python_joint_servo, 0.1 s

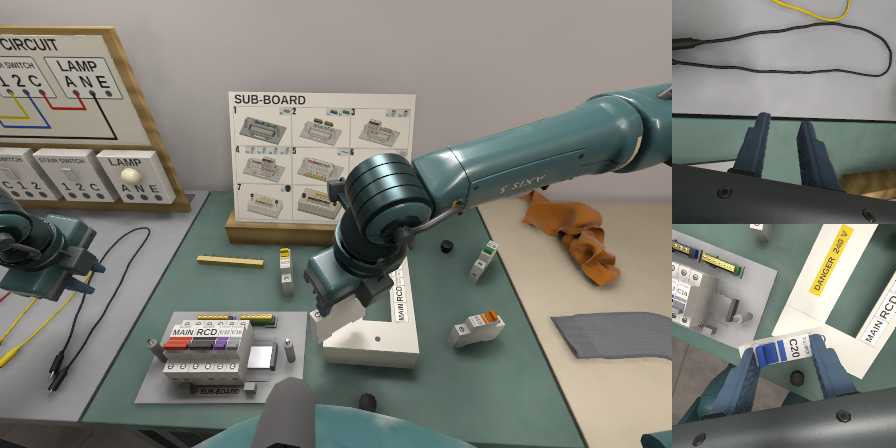R joints 101 32 -102 129 -99 72 72, 350 -47 177, 19 15 -97, 45 -89 -5, 46. L joints 91 71 -103 111 -113 68 -57, 476 363 124, 34 11 -94, 92 -24 30, 27. Torso joints 458. Base. Head -7 43. Camera 112 -10 541, 73 -9 -68, -13 -99 0
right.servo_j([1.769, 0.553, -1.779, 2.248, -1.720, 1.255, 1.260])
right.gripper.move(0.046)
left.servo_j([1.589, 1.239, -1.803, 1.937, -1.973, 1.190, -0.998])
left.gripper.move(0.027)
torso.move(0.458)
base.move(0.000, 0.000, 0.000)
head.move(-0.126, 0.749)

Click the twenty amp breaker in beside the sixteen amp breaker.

right.servo_j([1.752, 0.424, -1.766, 2.142, -1.681, 1.198, 0.938])
right.gripper.move(0.036)
left.servo_j([1.593, 1.240, -1.801, 1.938, -1.968, 1.195, -1.000])
torso.move(0.455)
head.move(-0.128, 0.749)
